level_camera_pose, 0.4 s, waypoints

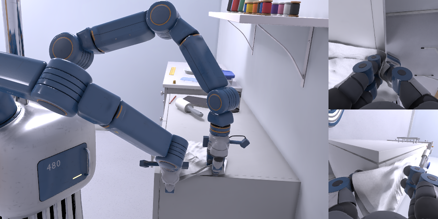R 42 482 918, 3 65 76, 3 -76 65, 71, tips 0 -46 116, 15 48 118, -15 48 118. L 178 457 907, 0 100 5, -5 5 -100, 0, tips 0 6 117, 16 -9 120, -17 -8 120. Camera 1336, 1 29 96, 100 -5 0
R511620480503565576503424565071t500500500i500500500m500500500 L545614477500600505495505400000t500500500i500500500m500500500

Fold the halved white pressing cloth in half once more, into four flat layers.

R511620479504562578503422562056t500508500i500492500m500492500 L545614477500600506495506400000t500492495i499506497m502505498
